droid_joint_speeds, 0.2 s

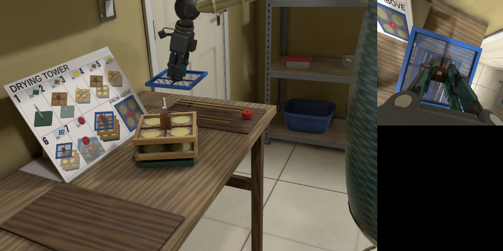R joints 105 46 68 92 -89 -66 30, 880 -265 156, 27 5 -96, 27 -96 2, 29. Torso joints 648. Camera 1 714 560, 59 -69 -43, -78 -63 -7

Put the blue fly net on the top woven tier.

[0.11, -0.05, 0.05, 0.35, 0.03, -0.10, 0.12, 1.00, -0.001]
